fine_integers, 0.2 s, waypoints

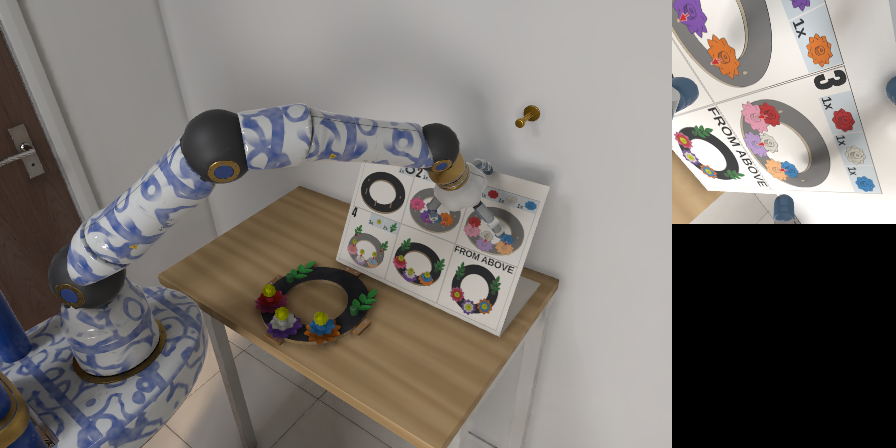R 638 -376 218, 63 2 -78, 46 -82 35, 134, tips 0 -72 147, 69 42 144, -61 35 147. Base. Camera -163 -756 777, 61 57 -56, 64 -77 -8
63755,-37573,21848,26634,8590,9513,13351,0,-7228,14677,6910,4235,14408,-6141,3549,14678,0,0,0

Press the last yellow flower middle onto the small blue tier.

60881,-34032,19599,26094,11308,7985,12109,0,-6548,14678,6754,3938,14620,-5151,2955,14677,11,0,-4
